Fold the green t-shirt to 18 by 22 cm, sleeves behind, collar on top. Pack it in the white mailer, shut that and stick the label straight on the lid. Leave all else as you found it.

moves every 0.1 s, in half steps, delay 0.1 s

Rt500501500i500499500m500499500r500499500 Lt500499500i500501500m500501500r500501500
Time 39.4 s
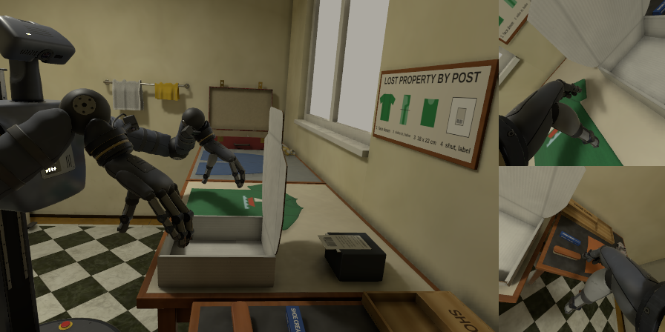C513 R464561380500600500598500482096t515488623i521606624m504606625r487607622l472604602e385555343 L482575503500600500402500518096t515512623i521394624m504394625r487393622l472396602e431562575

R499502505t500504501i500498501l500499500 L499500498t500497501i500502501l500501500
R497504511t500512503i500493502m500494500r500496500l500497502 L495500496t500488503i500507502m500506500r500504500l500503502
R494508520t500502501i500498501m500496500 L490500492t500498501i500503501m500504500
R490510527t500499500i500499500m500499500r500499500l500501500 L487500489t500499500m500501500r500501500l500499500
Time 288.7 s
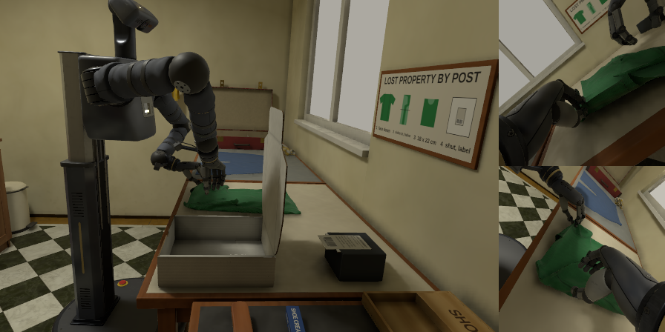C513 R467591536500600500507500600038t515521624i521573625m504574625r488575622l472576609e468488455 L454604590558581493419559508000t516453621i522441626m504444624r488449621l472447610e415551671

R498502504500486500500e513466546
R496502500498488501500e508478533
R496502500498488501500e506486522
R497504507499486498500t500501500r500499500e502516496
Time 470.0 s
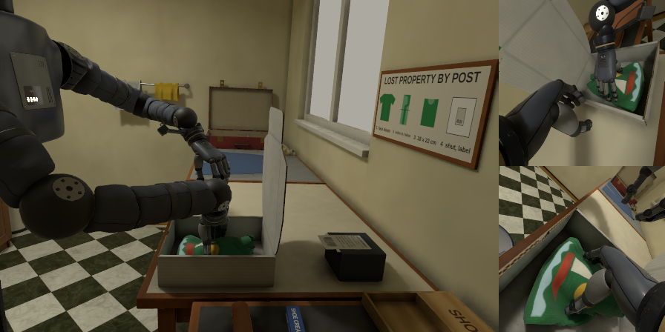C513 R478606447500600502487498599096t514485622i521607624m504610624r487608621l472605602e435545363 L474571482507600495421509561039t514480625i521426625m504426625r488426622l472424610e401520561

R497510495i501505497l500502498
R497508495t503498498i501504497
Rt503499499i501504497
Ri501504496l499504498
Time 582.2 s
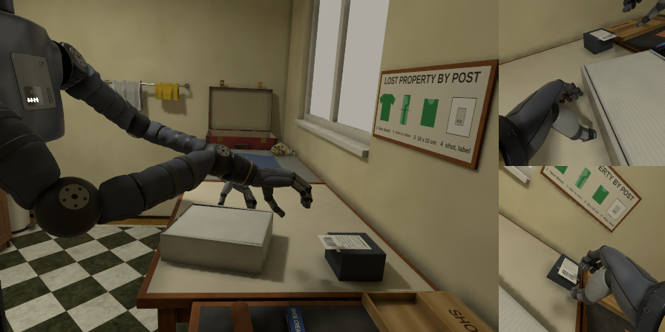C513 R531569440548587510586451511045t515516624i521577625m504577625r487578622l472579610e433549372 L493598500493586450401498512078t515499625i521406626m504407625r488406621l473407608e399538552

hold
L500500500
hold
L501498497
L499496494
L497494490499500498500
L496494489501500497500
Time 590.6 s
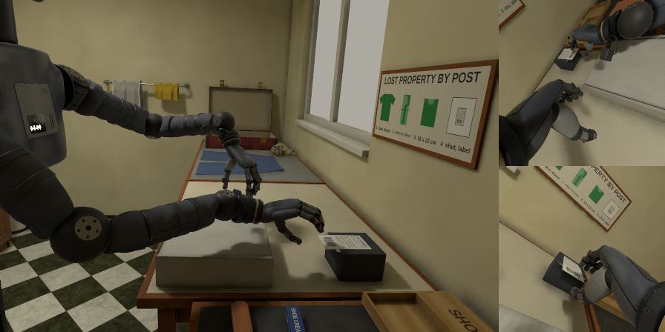C513 R542586441568573505573432506045t515516624i521577625m504577625r487578622l472579610e432564381 L495576493489599491419496558079t515500624i521406626m504407625r488406621l473407608e414538552

R507508500501500497500
R509506499
R510506501501500497500
R510506501
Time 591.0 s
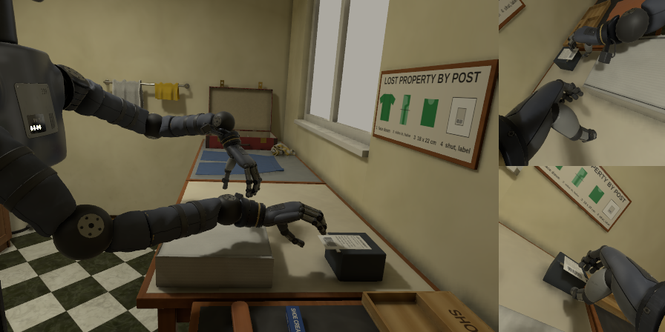C513 R544588441569572505572431505045t515516624i521577625m504577625r487578622l472579610e433564382 L495576493489599491419496558079t515500624i521406626m504407625r488406621l473407608e414538552

R507508500
R507506500
R510504501501500497500
R512504500
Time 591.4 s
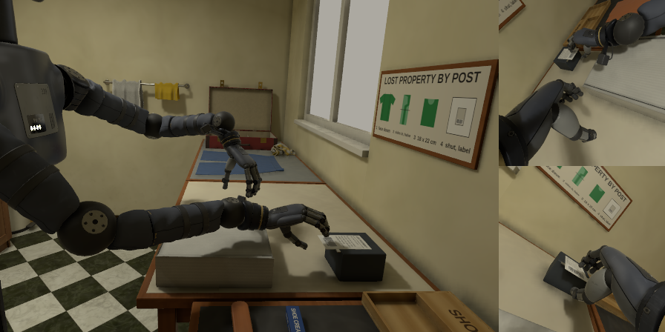C513 R546589441570571505571430505045t515516624i521577625m504577625r487578622l472579610e434563385 L495576493489599491419496558079t515500624i521406626m504407625r488406621l473407608e414538552

R510504501
R510502501
R510502501
R510502501
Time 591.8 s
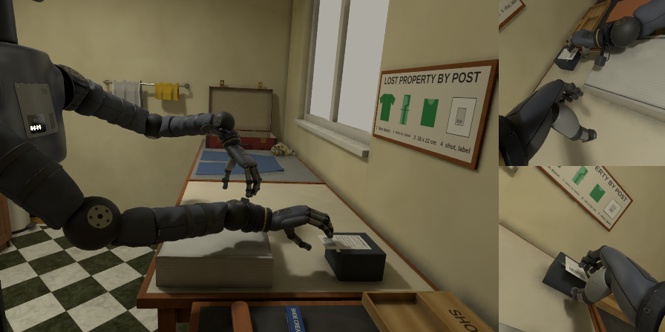C513 R548590441570571506571429505045t515516624i521577625m504577625r487578622l472579610e435561386 L495576493489599491419496558079t515500624i521406626m504407625r488406621l473407608e414538552

R510504501
R512504500
R510502501
R510502501e511486507
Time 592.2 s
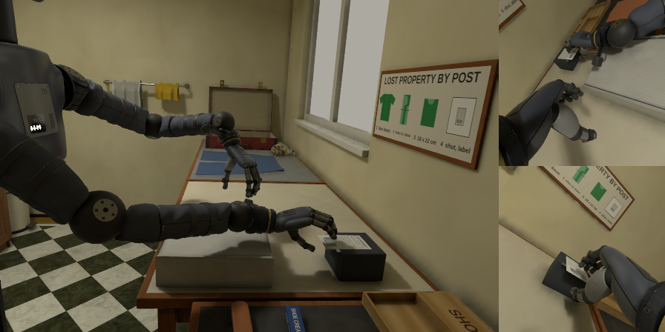C513 R550591441571571505570429505045t515516624i521577625m504577625r487578622l472579610e436559389 L495576493489599491419496558079t515500624i521406626m504407625r488406621l473407608e414538552

R510502501e513484506
R512500500e511484510
R512502500e509486511
R512500500e509486511
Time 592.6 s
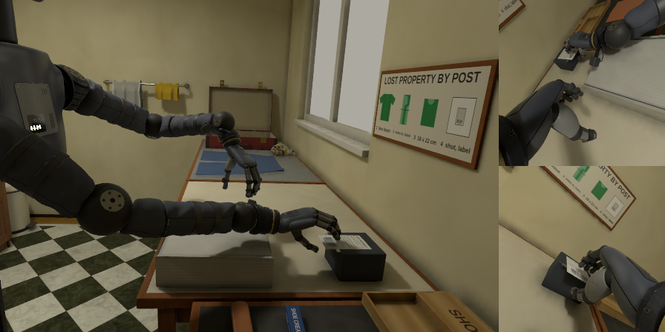C513 R553591442570571505571429505045t515516624i521577625m504577625r487578622l472579610e438556390 L495576493489599491419496558079t515500624i521406626m504407625r488406621l473407608e414538552

R510500501e509486511
R508500502e509484511
R507500500e507488508
Re505494504
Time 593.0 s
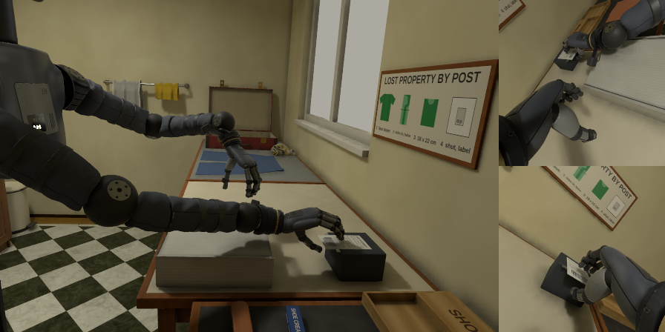C513 R555591442571571506570429505045t515516624i521577625m504577625r487578622l472579610e440553393 L495576493489599491419496558079t515500624i521406626m504407625r488406621l473407608e414538552

hold
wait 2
Rt500505500i500495500m500495500r500495500l500496500
R500498500
Ri500495500m500495500r500495500l500496500
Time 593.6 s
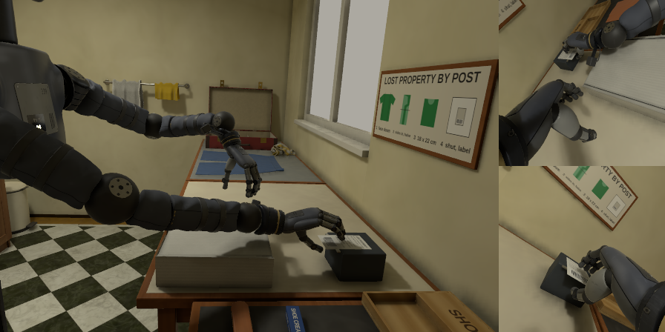C513 R555591442571571505571429505043t515517624i521576625m504576625r487577622l472578610e441552393 L495576493489599491419496558079t515500624i521406626m504407625r488406621l473407608e414538552

Rt500504500i500497500m500497500r500496500l500496500
Ri500497500m500499500
Rt500501500i500499500m500499500
Rt500503499i500497499m500499500
Rt500501500i501500500
Rt500504500i500496500m500496500r500495500l500495500
Rm500496500
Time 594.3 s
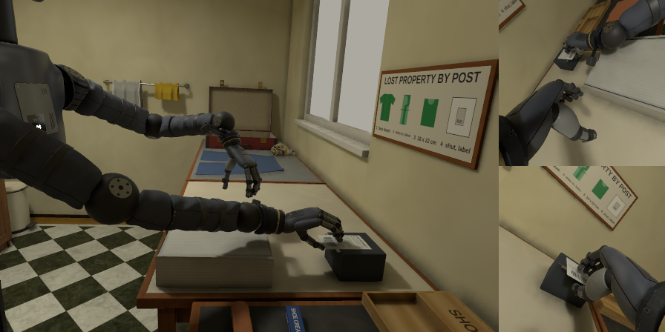C513 R555591442570571505571429505029t515525624i521569625m504570625r488570622l472573610e441552393 L495576493489599491419496558079t515500624i521406626m504407625r488406621l473407608e414538552

Rt500504500i500496500m500496500
Rm500499500
Rt500501500m500499500
Rt500503499i500498499m500499500
Rt500501500i500498500m500498500r500497500l500496500
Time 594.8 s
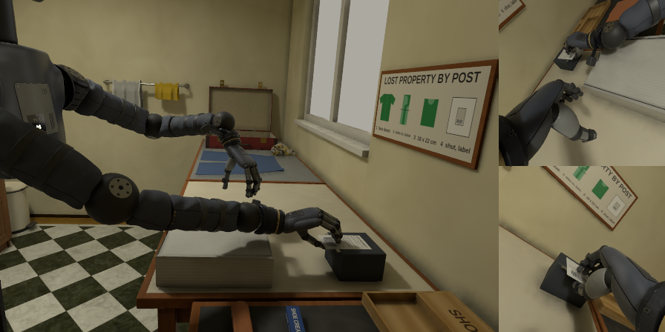C513 R555591442570571505571429505021t515529624i521564625m504565625r488565622l472568610e441552393 L495576493489599491419496558079t515500624i521406626m504407625r488406621l473407608e414538552

Rt500503500i500496500m500496500r500495500l500494500
Rm500496501
Rt500503500i500497500m500496500
Rt500501500i500499500m500499500
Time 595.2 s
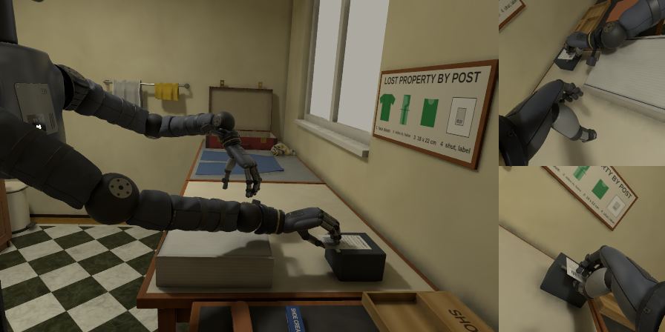C513 R555591442570571505571429505014t516532624i521560625m504561626r488561622l472562610e441552393 L495576493489599491419496558079t515500624i521406626m504407625r488406621l473407608e414538552

Rt500507498i500496499m500498499
Rt500499500i499500500m500499500
Rt500505499i500498499m500498499
Rt501509497i500495498m500497498r500494500l501495500
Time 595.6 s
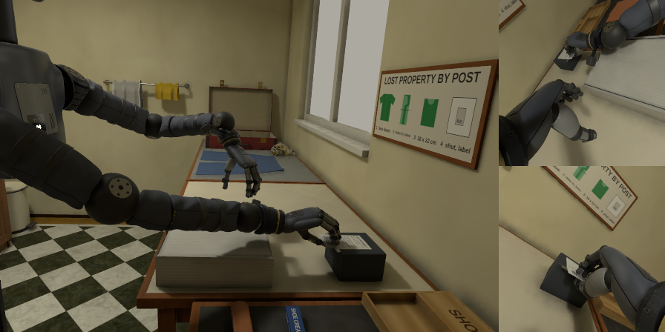C513 R555591442571571505571429505009t516535623i521559625m504559625r488560622l472562610e441552393 L495576493489599491419496558079t515500624i521406626m504407625r488406621l473407608e414538552

Rt500507498i500496499m500498499r500495500l500497500
Rt500502500i500498500r500496500l500496500
Ri500497499m500498500r500498499
Rt500503500i500496499m500497500r500498499
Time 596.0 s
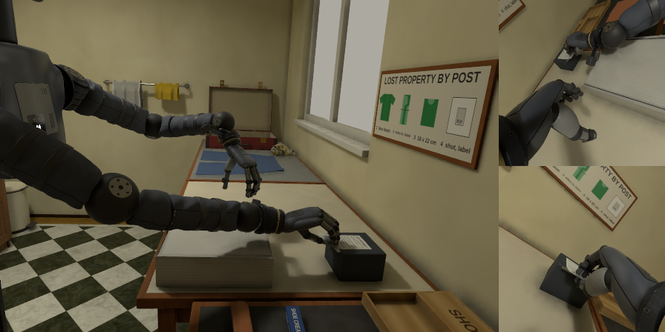C513 R555591442571571506570429505003t516539622i521557625m504558624r487556622l472558610e441552393 L495576493489599491419496558079t515500624i521406626m504407625r488406621l473407608e414538552

Rt500506498i499495498l501498500
R500502500500500500500t501508498i499494499m500496499
Rt501508497i500493498m500495498l500498500
Rt501508497i500492498m500494498
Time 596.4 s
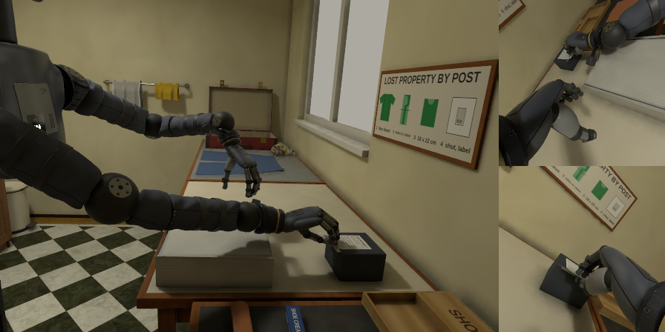C513 R555590442571570505570429505001t515541622i520556625m504558625r487555622l473555610e441552393 L495576493489599491419496558079t515500624i521406626m504407625r488406621l473407608e414538552

Rt501509497i500491497m501494498r500498499l500498500
hold
hold
hold
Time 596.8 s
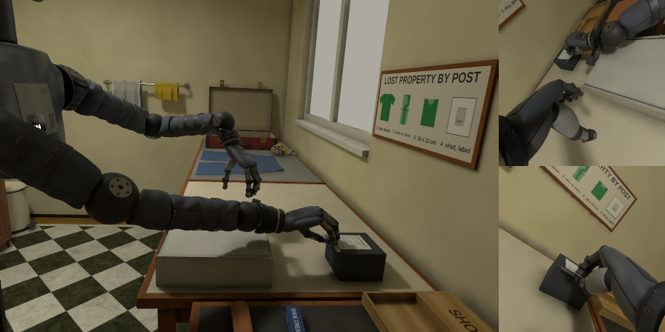C513 R556590442571570505570429505000t516542622i521555625m504557625r487555621l472553610e441552393 L495576493489599491419496558079t515500624i521406626m504407625r488406621l473407608e414538552

hold
Rr501499500
hold
Rm500494497
hold
R497506499
hold
R497504499e504496495
R497502499e508494493
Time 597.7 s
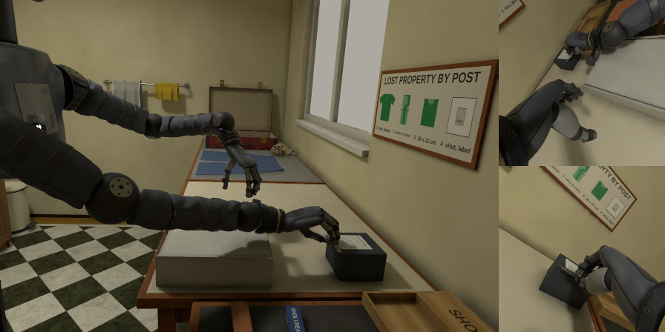C513 R556590442571570505570429505000t516542622i522556625m504557625r488555621l472553610e441552393 L495576493489599491419496558079t515500624i521406626m504407625r488406621l473407608e414538552

R499500498i499491496e506494494
R500496500e506496494
R500492500t501509496i499490496m500493497e505494492
R500490500i499491497m500495498e505494492
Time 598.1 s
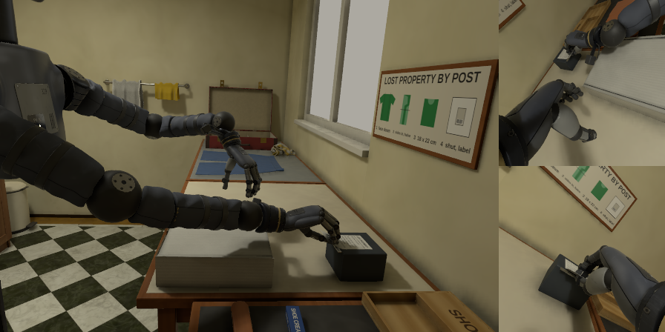C513 R556589442571570505570429505000t516542622i521554624m504555624r488555621l472553610e443550392 L495577493489599491419496558079t515500624i521406626m504407625r488406621l473407608e414538552

R500488500501500502500e505492492
R500488500r500499499e506492491
R500488500l500499500e508492493
R500488500e508492493
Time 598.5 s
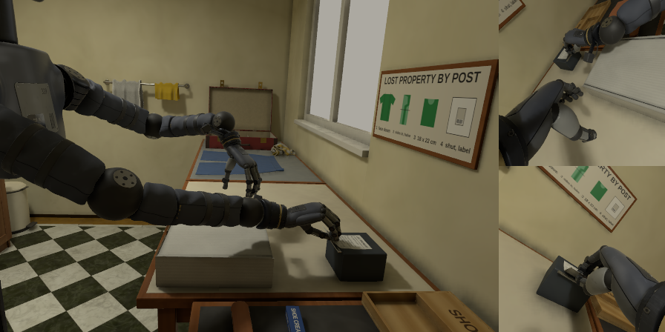C513 R556587442570571506571429505000t516543622i521553624m504554624r488553621l472553610e444549391 L495577493489599491419496558079t515500624i521406626m504407625r488406621l473407608e414538552

R503488501499500503500e508490493
R503490501e507492496
R503490501
R502490499
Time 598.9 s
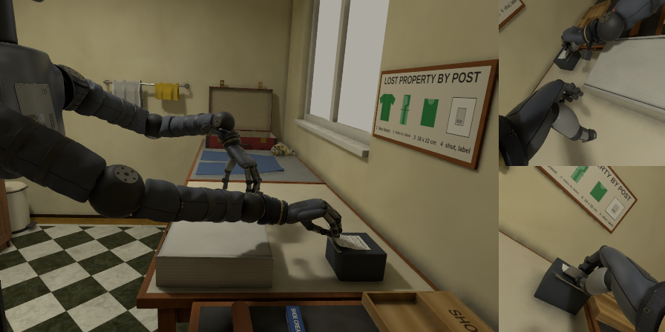C513 R557585442570572505571430505000t516543622i521553624m504554624r488553620l472552610e445547389 L495576493489599491419496558079t515500624i521406626m504407625r488406621l473407608e414538552

R502490499
R502492499
R502494499
hold
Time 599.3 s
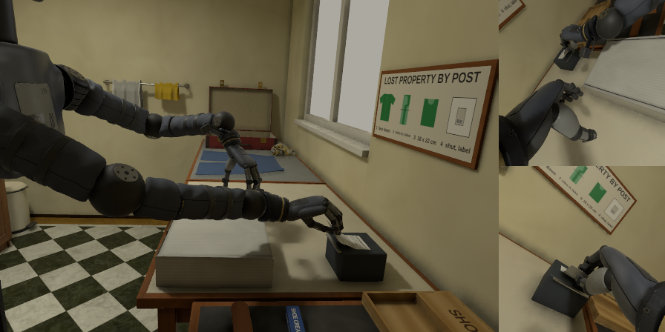C513 R557583442570572505571430505000t516543622i521553624m504554624r488553620l472552610e445546388 L495576493489599491419496558079t515500624i521406626m504407625r488406621l473407608e414538552

hold
hold
R500492500
R498484501501500502500
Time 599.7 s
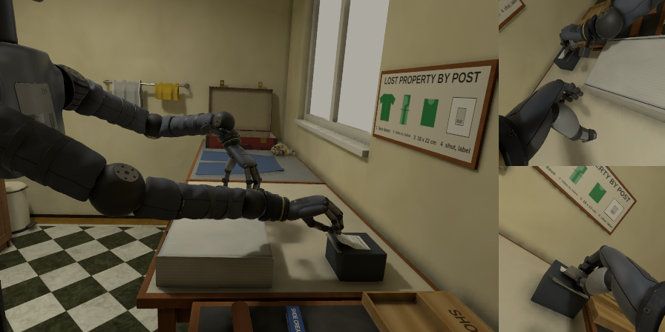C513 R557583442570572505571430505000t516543622i521553624m504554624r488553620l472552610e446546388 L495576493489599491419496558079t515500624i521406626m504407625r488406621l473407608e414538552

R497474499
R496466500t500508498
R493462500
R490460499
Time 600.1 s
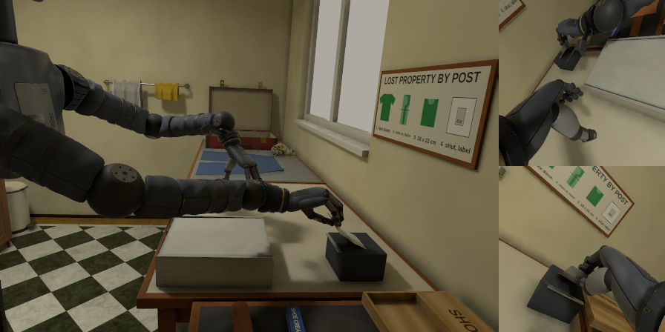C513 R557577442569572506572431505000t516543622i521553624m504554624r488553620l472552610e446546385 L495576493489599491419496558079t515500624i521406626m504407625r488406621l473407608e414538552

R486462499t500509497i499491497m500496499
R481464500
R474468499499500498500e502496468
R467470499t501511496i500490496m500495498l500499500
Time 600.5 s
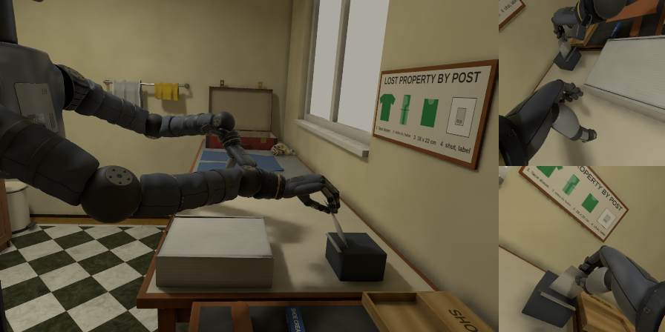C513 R553569442569572506572431505000t515542623i520553625m504554625r488553620l472552610e447545380 L495576493489599491419496558079t515500624i521406626m504407625r488406621l473407608e414538552

R462472499501500497500
R458476500500500496500
R458482500500500496500
R459488501501500497500
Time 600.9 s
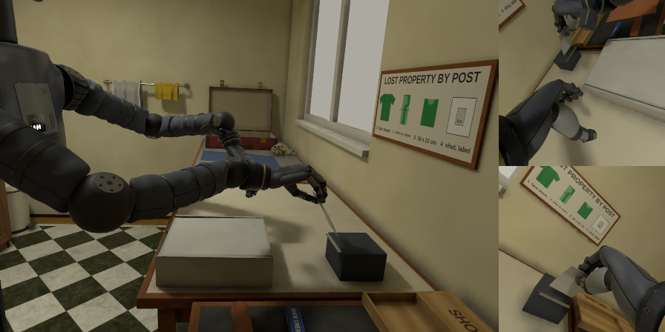C513 R543563442571570505570429505000t516542623i521553625m503553625r488553620l472551610e445547371 L495576493489599491419496558079t515500624i521406626m504407625r488406621l473407608e414538552

R459492501501500497500
R459494501e493510481
R459494501501502497500e494508483
R457496503501502497500e491510485
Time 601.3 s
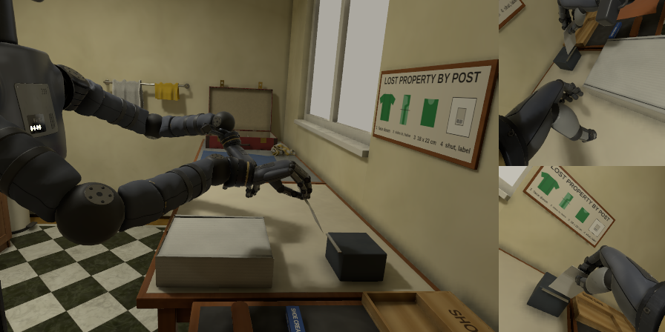C513 R535561442572569506569427505000t516542623i521553625m503553625r488553620l472551610e444549368 L495577493489599491419496558079t515500624i521406626m504407625r488406621l473407608e414538552

R454498502501500497500
R455496504501500497500
R455496504
R455498504499502498500
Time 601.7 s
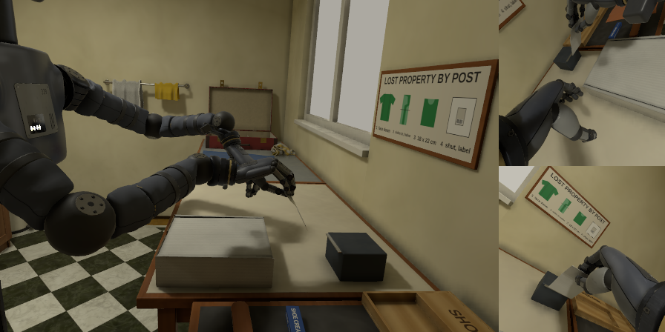C513 R526560443574567506567426504000t516542623i521553625m503553625r488553620l472551610e441552365 L495576493489599491419496558079t515500624i521406626m504407625r488406621l473407608e414538552

R454498502500502496500
R454498502e490510492
R454498502e493508492
R455498504499500498500e491510496
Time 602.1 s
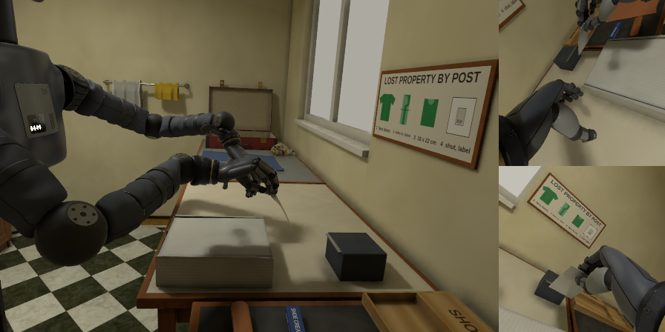C513 R514560443575566505565424503000t516542623i521553625m503553625r488553620l472551610e438555363 L495577493489599491419496558079t515500624i521406626m504407625r488406621l473407608e414538552

R455500504e488512496
R457500503501500497500e488512496
R456500501e489512497
R456502501499502498500e489514497
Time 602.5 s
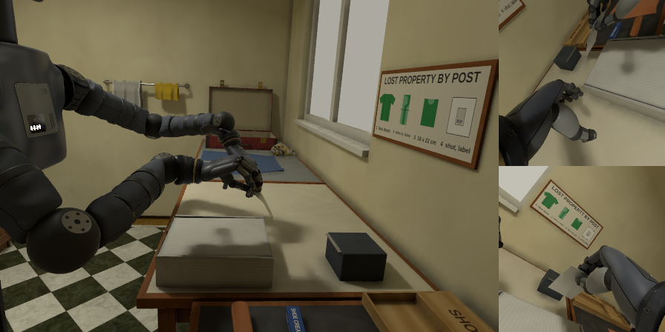C513 R506560444576564505564423503000t516542623i521553625m503553625r488553620l472551610e436557362 L495576493489599491419496558079t515500624i521406626m504407625r488406621l473407608e414538552

R456502501e488514500
R455502504501500497500e488512500
R455504504
R456504501
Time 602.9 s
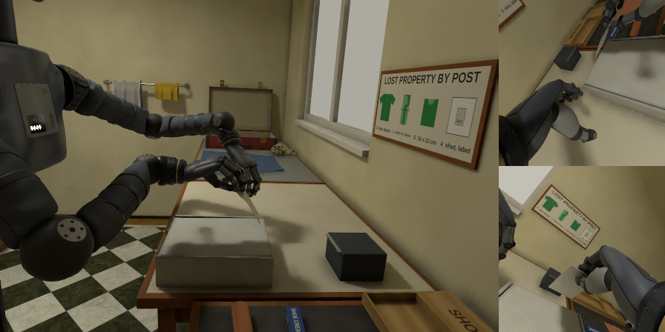C513 R495560444578563504563422503000t516542623i521553625m503553625r488553620l472551610e433561361 L495576493489599491419496558079t515500624i521406626m504407625r488406621l473407608e414538552

R456502501
R456504501499500498500
R462504502e492510502
R468504501e494506501
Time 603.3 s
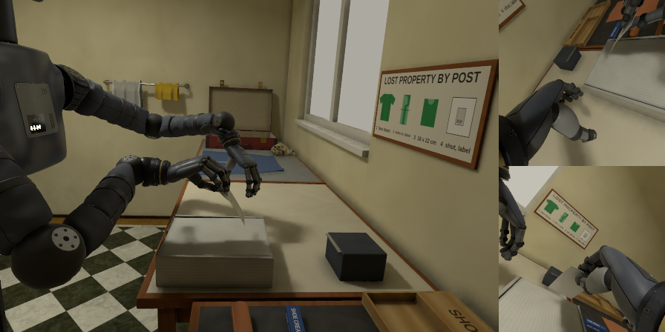C513 R487561445578562504562422503000t516542623i521553625m503553625r488553620l472551610e430564361 L495577493489599491419496558079t515500624i521406626m504407625r488406621l473407608e414538552

R475502501e494506501
R481502500e494506501
hold
hold
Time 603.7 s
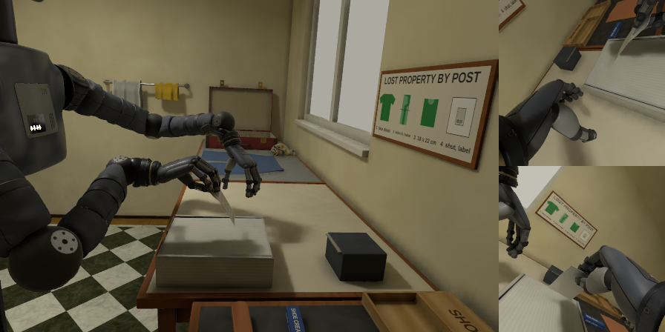C513 R482561445578562504562422503000t516542623i521553625m503553625r488553620l472551610e429565362 L495576493489599491419496558079t515500624i521406626m504407625r488406621l473407608e414538552

R500500500
hold
hold
R502502499 L499500498500502500500
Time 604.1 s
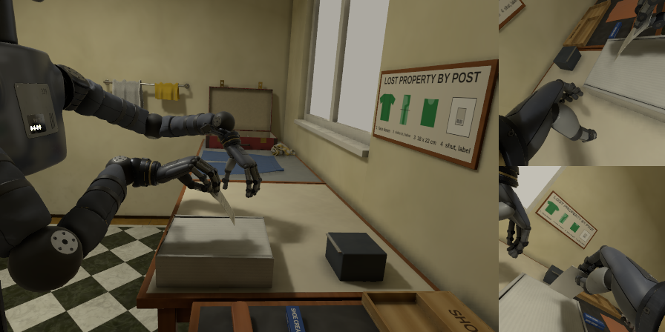C513 R482561445578562504562422503000t516542623i521553625m503553625r488553620l472551610e429565362 L495576493489599491419496558079t515500624i521406626m504407625r488406621l473407608e414538552

R503504501502500499500
R505506501 L500500496500504500500
R508508502 L499500494502506499500
R511510503499500498500 L499500494502508499500
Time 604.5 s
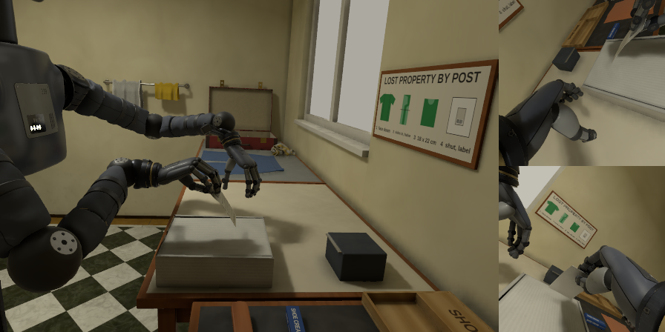C513 R483562445578562505562422503000t516542623i521553625m503553625r488553620l472551610e429565362 L495577492489599491420496560079t515500624i521406626m504407625r488406621l473407608e414538552

R510512501 L498500492503508501500
R508512502 L498500489501508502500
R507514500 L497500488501510502500
R505514501t500511496i499489495l500499500 L497500488503512501500
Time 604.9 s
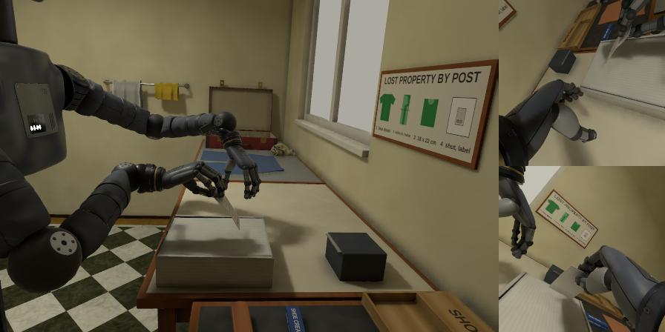C513 R485565445579561504561421503000t516542623i521553625m503553625r488553620l472551610e429566362 L494577490488599493424495565079t515500624i521406626m504407625r488406621l473407608e415538551

R504514500 L498500489502512499500
R503514501 L497502488503512501500
R500514500 L496502486503514501500
R500514500 L496500486503514501500
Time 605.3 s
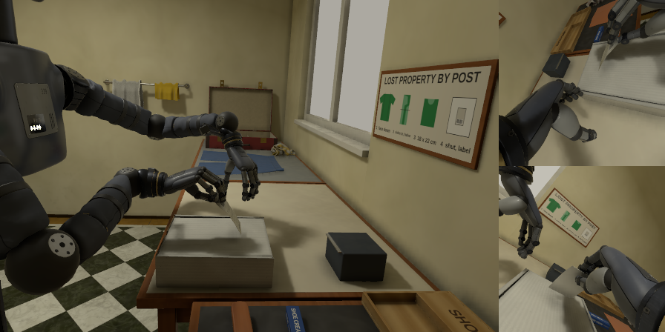C513 R486569446579561504561421503000t516542623i521552625m503553625r488553620l472550610e427567362 L494577487487599497432493573079t515500624i521406626m504407625r488406621l473407608e418539549

R502514499e501498497 L496500486503514501500
R500514500 L497502483503516501500
R496512500 L497502483503516501500
R488510500502498499500 L496502486503514501500
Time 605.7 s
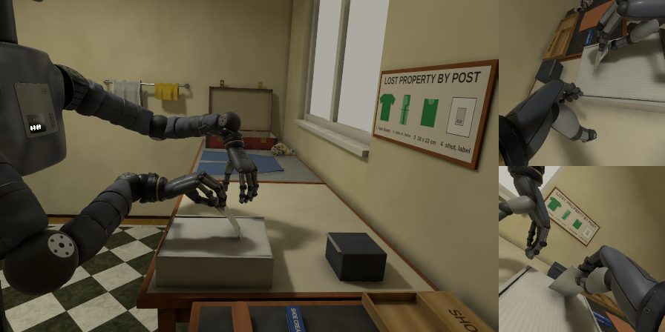C513 R486571446579561504561421503000t516542623i521552625m503553625r488553620l472550610e427566362 L493577485486599500439492579079t515500624i521406626m504407625r488406621l473407608e420539547

R485508498 L496500486503514501500
R485508498499500498500 L495500484501514502500
R487510498 L496500486501514502500
R488512500501500497500 L497502488503514501500
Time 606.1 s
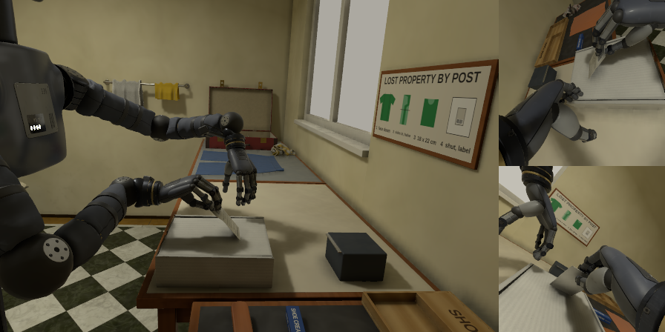C513 R482574445579561505560420503000t516542623i521552625m503553625r488553620l472550610e425568361 L492578481485599503449490586079t515500624i521406626m504407625r488406621l473407608e423539544

R488512500 L499500487503512501500
R490512499 L496500486503512501500
R490512499499500498500 L497502488503512501500
R490512499 L497502488503512501500
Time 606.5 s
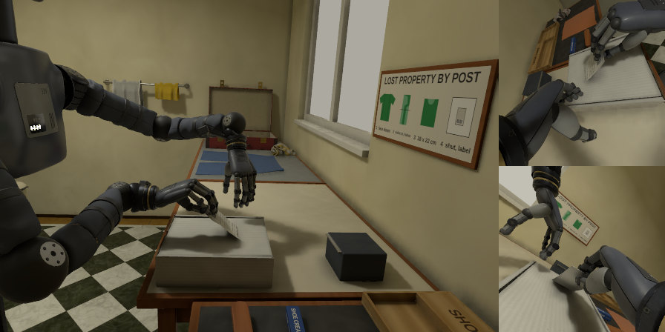C513 R480576445580560505559420503000t516542623i521552625m503553625r488553620l472550610e424569361 L491578479486599506457488589079t515500624i521406626m504407625r488406621l473407608e425538542

R493512500501500497500 L497500488503512501500
R493514500 L497500488502514499500
R492514498 L496500486500514500500
R493514500499500498500e500502500 L496502486501512502500
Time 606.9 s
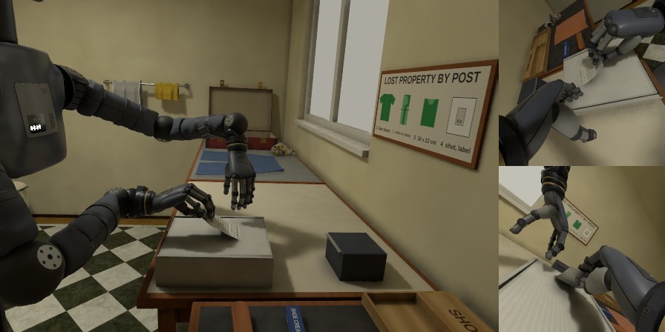C513 R478579445581558505558419503000t516542623i521552625m503553625r488553620l472550610e422571360 L491578476486599509467487593079t515500624i521406626m504407625r488406621l473407608e428538539

R493514500e501500502 L497502488503510501500
R496514500 L497500488503510501500
R495514499502500499500 L496500489503512501500
R495514499 L496500489503512501500
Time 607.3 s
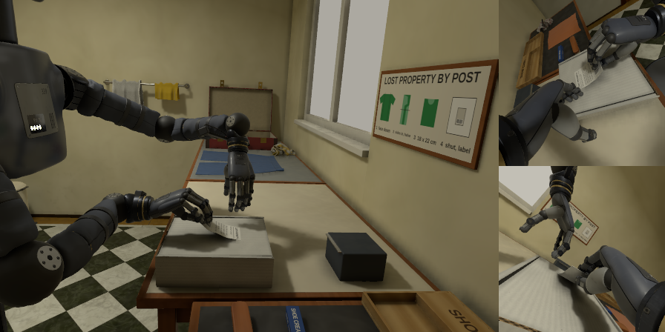C513 R477582445582557505557418503000t516542623i521552625m503553625r488553620l472550610e422571361 L490578474486598512474485595079t515500624i521406626m504407625r488406621l473407608e429538537

R496514500 L498500489503510501500
R496514500 L499500491501510502500
R497512499 L498502492500508500500
R500508500 L497502495500506500500
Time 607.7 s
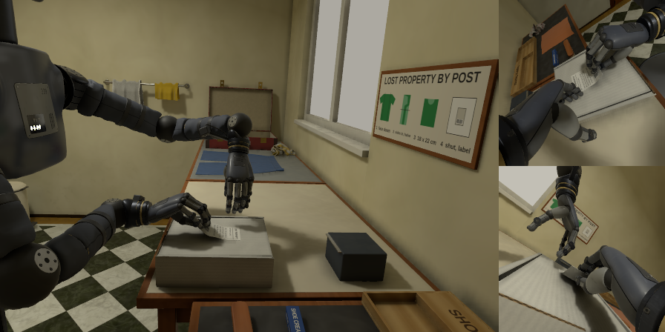C513 R476585445582557505557418503000t516542623i521552625m503553625r488553620l472550610e420572361 L490578472487598514482483597079t515500624i521406626m504407625r488406621l473407608e431538534

R500506500 L498500497
L501500497500502500500
hold
L500500500
